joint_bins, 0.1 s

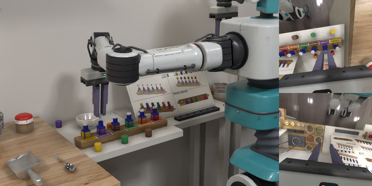R joints 116 39 -91 94 -69 104 -123, 450 -190 262, 0 0 -100, 0 100 0, 38. L joints 83 91 -79 112 89 -86 22, 388 463 97, 14 0 -99, -2 100 0, 15. Torso joints 379. Base. Camera -768 1040 554, 80 -52 -29, -55 -84 -2

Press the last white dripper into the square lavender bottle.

128 128 128 128 128 128 128 76 126 128 126 128 126 132 128 0 128 128 128 128
